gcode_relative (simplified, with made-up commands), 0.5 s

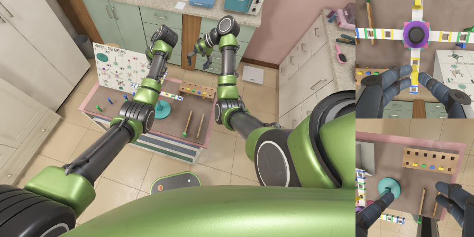R 675 -254 338, 9 13 -99, -29 -95 -15, 65, tips 0 -42 145, 12 41 147, -12 41 147. L 682 -37 312, -2 -2 -100, 55 83 -3, 8, tips 0 13 146, 12 -12 147, -12 -11 146. Base. Camera 97 -15 934, 43 -9 -90, -22 -98 0

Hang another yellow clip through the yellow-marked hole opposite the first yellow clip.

T1 G91 G1 X0.0 Y0.0 Z0.0 A0.0 B0.0 C0.0 S65.8
T2 G91 G1 X-1.3 Y0.4 Z-3.4 A0.8 B1.0 C-3.3 S0.0
